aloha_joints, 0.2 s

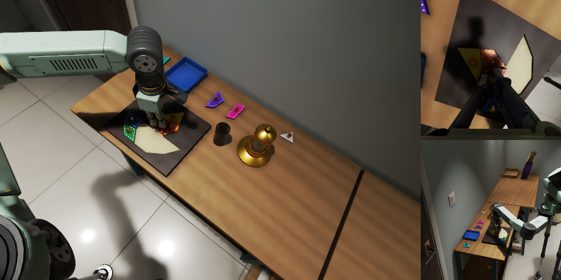R joints -54 102 81 121 75 91 20, 627 -59 52, 0 0 -100, -100 -3 0, 10. Torso joints 558. Base. Camera 304 -237 603, 48 2 -88, 23 -97 10
[-0.941, 1.785, 1.408, 2.108, 1.303, 1.594, 0.351, 0.09, 0.558, 0.000, 0.000, 0.000]

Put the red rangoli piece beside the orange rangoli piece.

[-0.941, 1.779, 1.418, 2.113, 1.314, 1.587, 0.349, 0.05, 0.558, 0.000, 0.000, 0.000]
